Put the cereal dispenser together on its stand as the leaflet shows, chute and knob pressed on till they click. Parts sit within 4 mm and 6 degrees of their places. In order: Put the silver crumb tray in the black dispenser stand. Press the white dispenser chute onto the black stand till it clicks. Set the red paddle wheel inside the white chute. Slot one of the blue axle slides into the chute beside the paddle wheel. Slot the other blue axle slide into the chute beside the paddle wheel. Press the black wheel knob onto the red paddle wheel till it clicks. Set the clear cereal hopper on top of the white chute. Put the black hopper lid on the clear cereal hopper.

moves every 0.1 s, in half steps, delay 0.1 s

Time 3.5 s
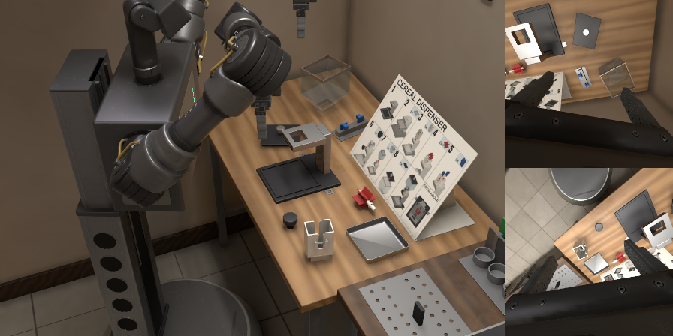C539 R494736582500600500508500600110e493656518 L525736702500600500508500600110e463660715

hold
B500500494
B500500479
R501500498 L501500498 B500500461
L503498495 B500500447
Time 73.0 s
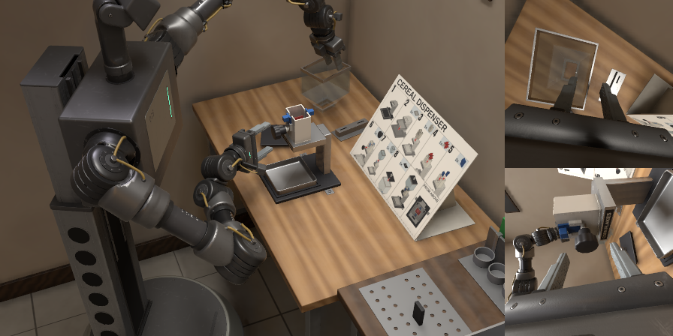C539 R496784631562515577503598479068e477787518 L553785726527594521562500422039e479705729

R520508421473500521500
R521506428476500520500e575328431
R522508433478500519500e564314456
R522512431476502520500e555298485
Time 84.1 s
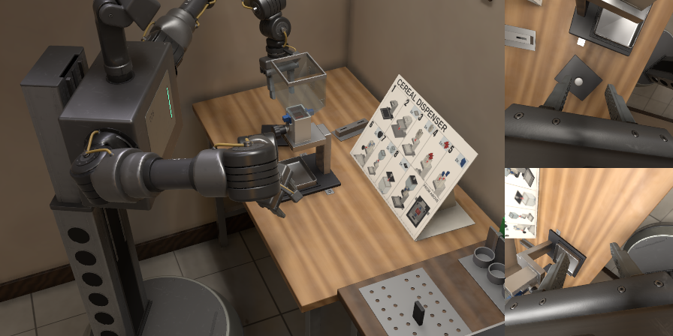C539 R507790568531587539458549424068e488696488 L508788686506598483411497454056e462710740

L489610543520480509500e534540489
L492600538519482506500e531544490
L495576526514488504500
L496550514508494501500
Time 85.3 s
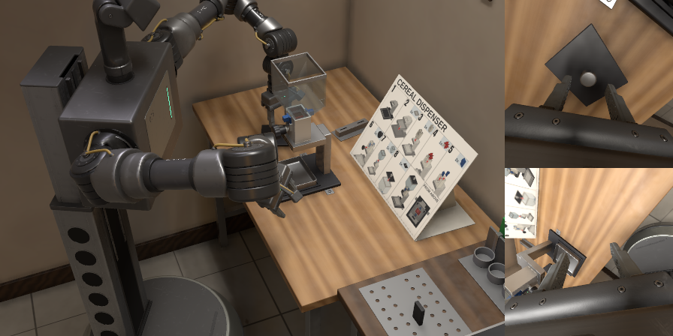C539 R507790568531587539458549424068e488696488 L506821696500600500419500441056e471723736

L500530500
L498510499
hold
L500500500500500500460
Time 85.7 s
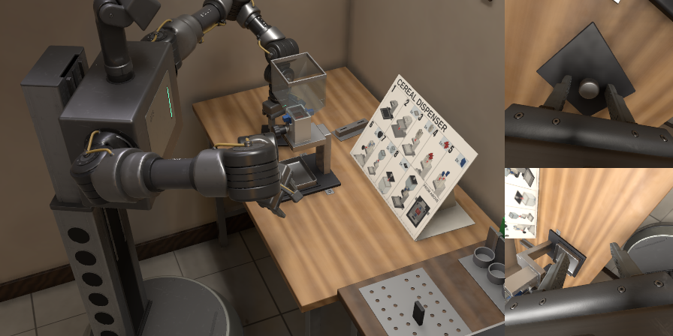C539 R507790568531587539458549424068e488696488 L507828696499600500419499441056e473726735

L500500500500500500460
L500500500500500500460
hold
L500498500500500500460
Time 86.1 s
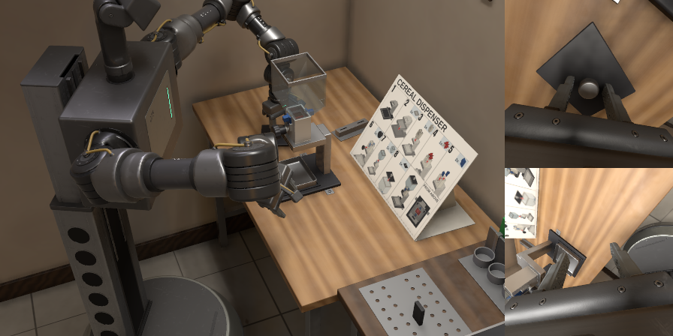C539 R507790568531587539458549424068e488696488 L507829696500600500419499441040e473726735

hold
hold
hold
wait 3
L501468498
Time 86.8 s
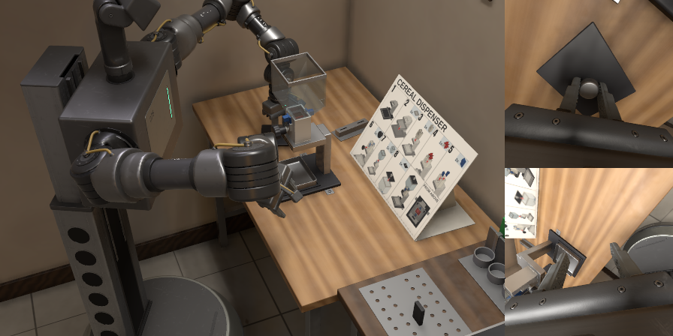C539 R507790568531587539458549424068e488696488 L507828697500600500419499441029e473726735

L502436495500502500500
L516408483501506498500
L532400473500510500500
L553396465500514500500
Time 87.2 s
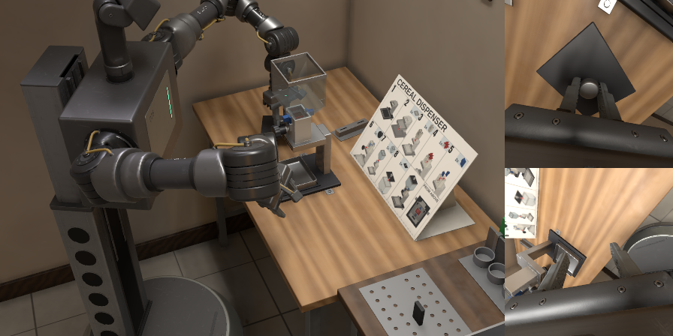C539 R507790569531587539458549424068e488696489 L508816695500600500418500443029e471723736

L563402463501516503500e550438463
L568406465502518501500e550424457
L569404470500518500500e544414452
L569400474500518500500e537420451
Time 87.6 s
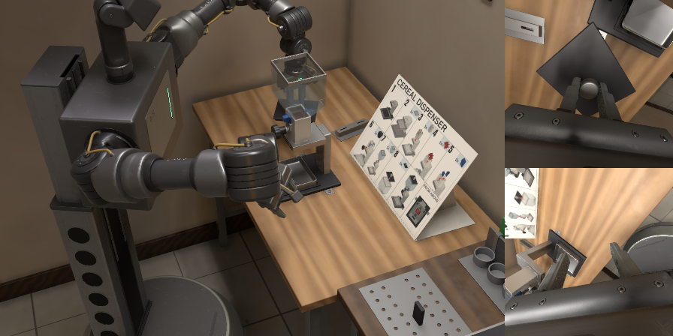C539 R507790568531587539458549424068e488696489 L521796688500600500412499453029e480712730

L565400477500520500500e532420449
L563398476501520498500e526420446
L559396476501522498500e520414441
L555394476501522498500e517420438
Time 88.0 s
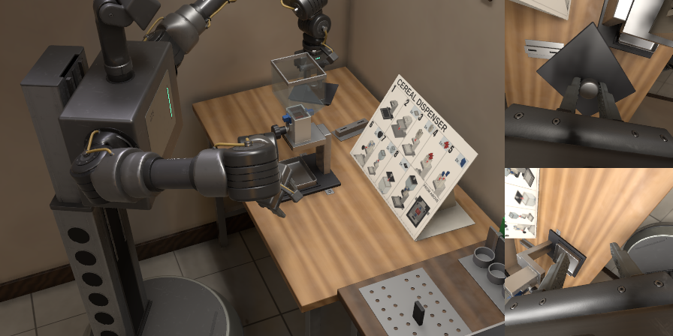C539 R507790569531587539458549424068e488696489 L534776683500600500406500465029e486695720

L550392477500524500500e513418433
L542392475500524500500e508418429
L537390471500526500500e503420425
L526388466503528499500e495420419
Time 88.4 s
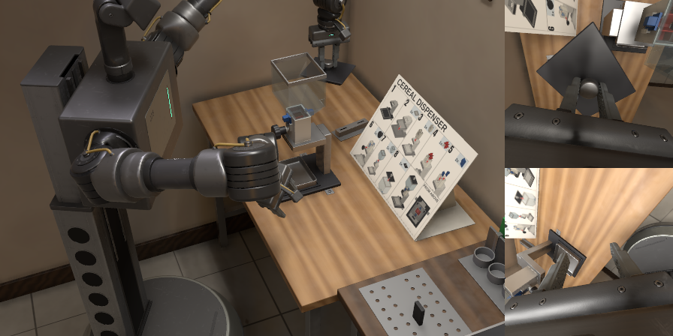C539 R507790568531587539458549424068e488696489 L544754678500600499402499481029e489679707

L515386461503532499500e489422418
L500390452501534498500e478424422
L483398444500536500500e469428429
L461414436500538500500e458436446
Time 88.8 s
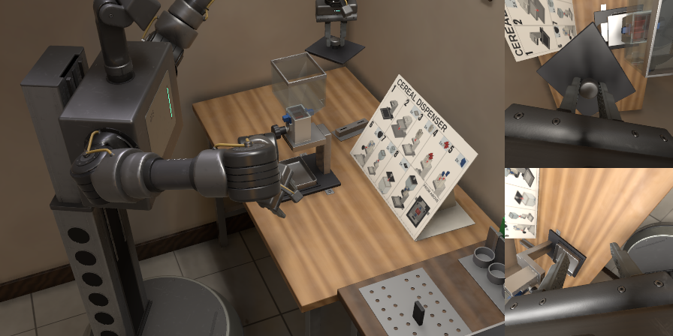C539 R507790568531587539458549424068e488696489 L546732669500600500400500504029e487663691

L443430428500540500500
L423456423500540500500
L414480424499538502500
L411504429499536502500
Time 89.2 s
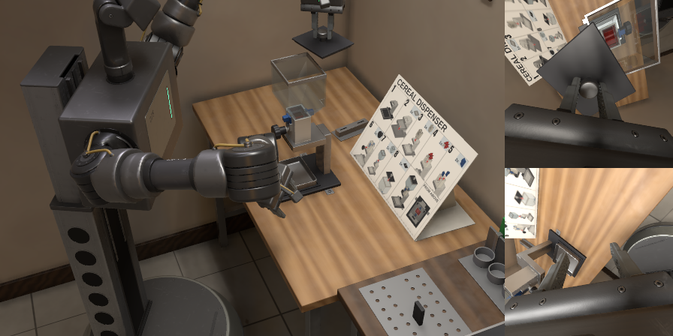C539 R507790568531587539458549424068e488696489 L534720655501600501405501531029e478652684

L418520439499532502500
L439524455500522500500
L462520472499514502500
L482512485
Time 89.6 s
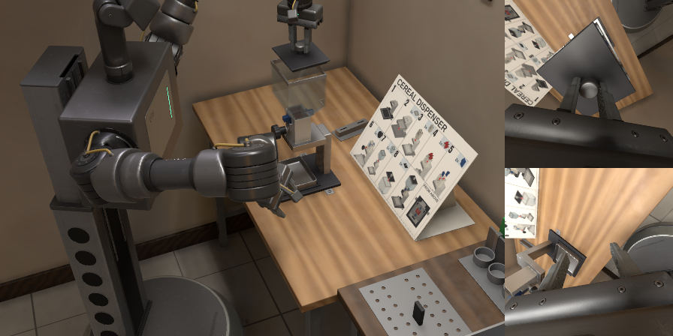C539 R507790568531587539458549424068e488696488 L520723644501600501413500549029e473650688

hold
L498500499498500499500
hold
hold
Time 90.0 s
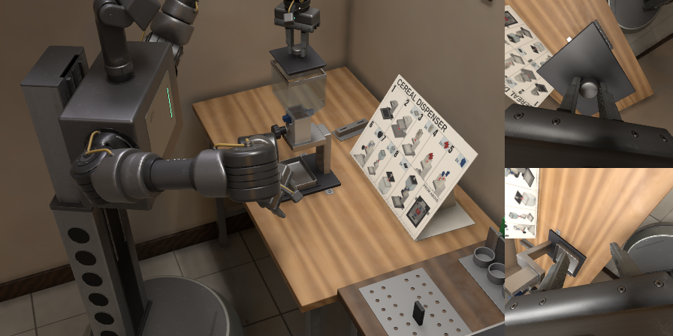C539 R507790568531587539458549424068e488696488 L518724643500600500414500550029e473651689

L502512501
L504526502
L503536503
L501534503
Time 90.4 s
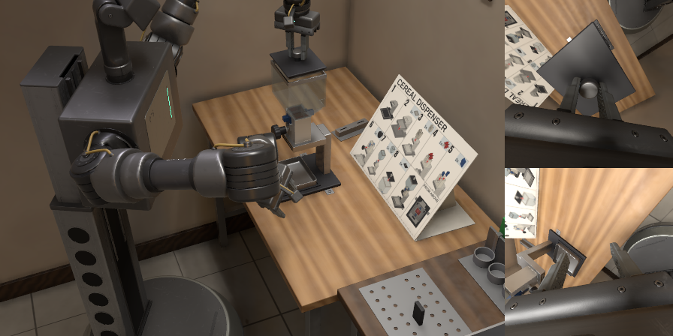C539 R507790568531587539458549424068e488696488 L519727643500600500414500550029e475652690

L497522501
hold
L498502499500502500500
L500502500
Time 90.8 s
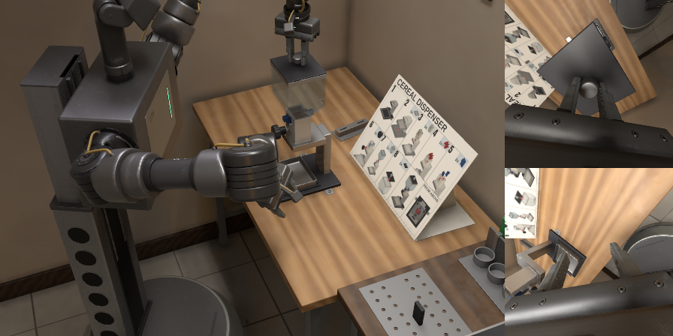C539 R507790568531587539458549424068e488696488 L518731643500600500414500551029e476654691

hold
hold
L500502500500500500527
hold
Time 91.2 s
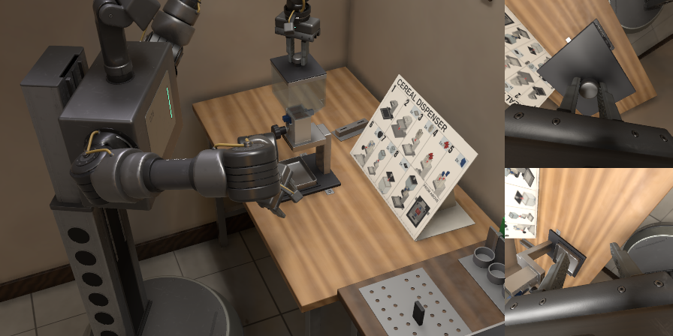C539 R507790568531587539458549424068e488696488 L519731643500600500414500551029e477654691

hold
hold
hold
hold
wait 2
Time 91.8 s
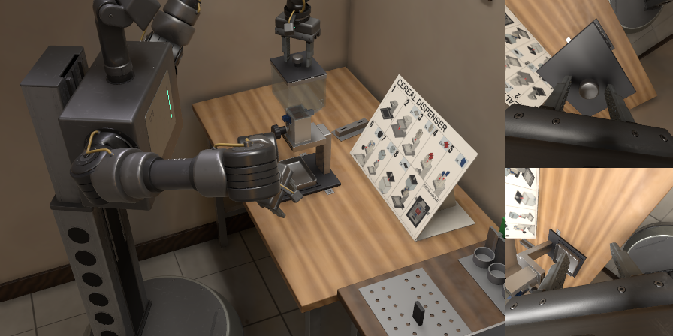C539 R507790568531587539458549424068e488696488 L519731643500600500414500551056e477655691

L500476500
L499454497
L495450487e476472476
L489464471500500500540
